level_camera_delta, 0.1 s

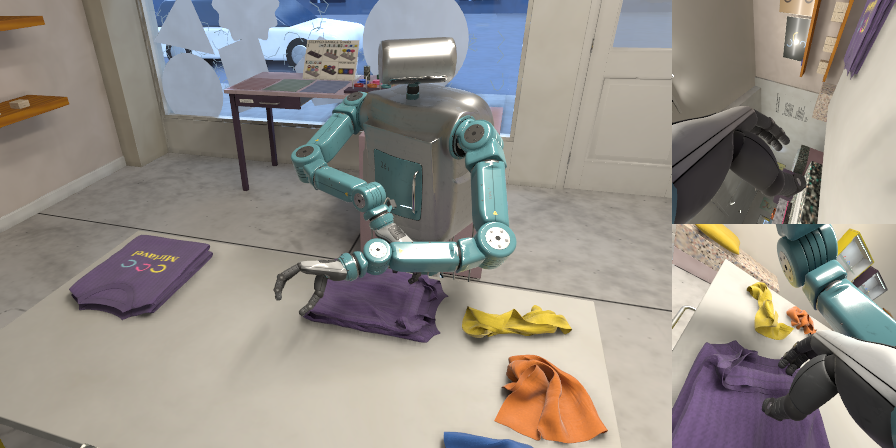R 152 731 1055, 5 100 -5, 64 -7 -76, 49, tips 15 15 124, 21 79 125, 4 79 125. L -126 674 872, -57 61 -55, 78 61 -13, 50, tips 15 -15 124, 21 -79 125, 4 -80 125. Base. Camera 1618, -2 48 88, 100 4 0

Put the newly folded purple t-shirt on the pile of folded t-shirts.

R500500500500500500501t500501500i500500500 L513531500516485480499t500500500i500500500m500500500 B500500500
